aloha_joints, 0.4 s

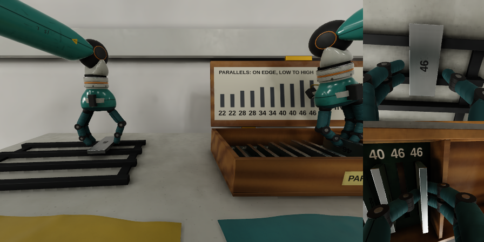R joints 102 72 -88 84 89 -89 123, 544 -389 63, -5 -28 -96, 2 -96 28, 4, tips 0 -11 145, 12 9 146, -12 9 146. L joints 107 51 -96 63 -74 75 -54, 623 231 37, 1 0 -100, 8 -100 0, 57, tips 0 38 145, 12 -37 146, -12 -37 146. Torso joints 441. Base. Head 0 12. Camera 198 0 183, 98 0 -21, 0 -100 0
[1.870, 0.897, -1.669, 1.105, -1.285, 1.316, -0.935, 0.45, 0.000, 0.038, 0.145, 0.012, -0.037, 0.146, -0.012, -0.037, 0.146, 1.772, 1.255, -1.535, 1.467, 1.549, -1.557, 2.154, 0.03, 0.000, -0.011, 0.145, 0.012, 0.009, 0.146, -0.012, 0.009, 0.146, 0.441, 0.000, 0.000, 0.000, -0.001, 0.211]

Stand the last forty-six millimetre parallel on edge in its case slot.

[1.853, 0.887, -1.671, 1.097, -1.292, 1.299, -0.936, 0.46, 0.000, 0.037, 0.145, 0.012, -0.037, 0.146, -0.012, -0.036, 0.146, 1.762, 1.251, -1.535, 1.467, 1.545, -1.550, 2.157, 0.00, 0.000, 0.019, 0.127, 0.012, -0.015, 0.133, -0.012, -0.014, 0.134, 0.441, 0.000, 0.000, 0.000, 0.002, 0.212]
